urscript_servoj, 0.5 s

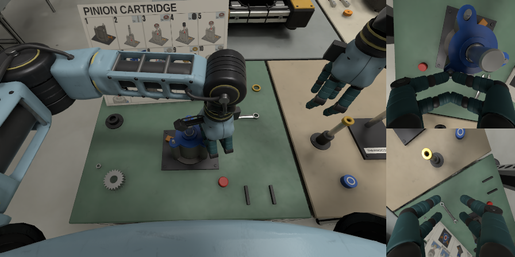R joints 93 78 -76 126 101 -103 -100, 372 -295 216, 1 1 -100, -86 51 0, 34, tips 19 -25 131, 19 25 131, -19 25 131, -19 -25 131. L joints 83 8 -89 106 -96 92 111, 333 -60 103, 0 0 -100, 97 24 0, 3, tips 19 9 109, 19 -10 109, -19 -5 107, -19 5 107. Torso joints 660. Base. Camera 120 -4 542, 49 -1 -87, -3 -100 0
servoj([1.6310, 1.3595, -1.3221, 2.1909, 1.7604, -1.8041, -1.7480]) # right
rq_move(178) # right
set_thumb([0.019, -0.025, 0.131]) # right
set_index([0.019, 0.025, 0.131]) # right
set_middle([-0.019, 0.025, 0.131]) # right
set_ring([-0.019, -0.025, 0.131]) # right
servoj([1.4517, 0.1416, -1.5476, 1.8517, -1.6838, 1.6093, 1.9443]) # left
rq_move(248) # left
set_thumb([0.019, 0.009, 0.109]) # left
set_index([0.019, -0.010, 0.109]) # left
set_middle([-0.019, -0.005, 0.107]) # left
set_ring([-0.019, 0.005, 0.107]) # left
set_torso([0.660])
set_base([0.000, 0.000, 0.0000])

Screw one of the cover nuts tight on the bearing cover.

servoj([1.6311, 1.3560, -1.3225, 2.1886, 1.7599, -1.8047, -1.7468]) # right
rq_move(179) # right
set_ring([-0.019, -0.024, 0.131]) # right
servoj([1.4864, 0.1636, -1.5830, 1.9345, -1.6604, 1.5792, 0.8137]) # left
rq_move(255) # left
set_thumb([0.019, -0.003, 0.099]) # left
set_index([0.019, 0.008, 0.093]) # left
set_middle([-0.019, 0.009, 0.093]) # left
set_ring([-0.019, -0.009, 0.093]) # left
